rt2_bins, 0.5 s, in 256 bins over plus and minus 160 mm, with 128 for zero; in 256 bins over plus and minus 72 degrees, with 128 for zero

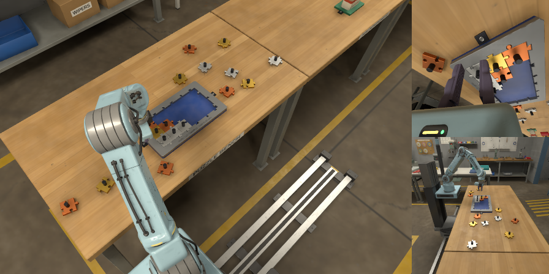R 511 -224 85, -1 0 -100, 95 -32 0, 26. Base. Camera -115 69 1060, 39 -38 -84, -69 -72 1

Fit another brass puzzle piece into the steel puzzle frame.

0 120 208 128 128 128 175 162 128 128 128
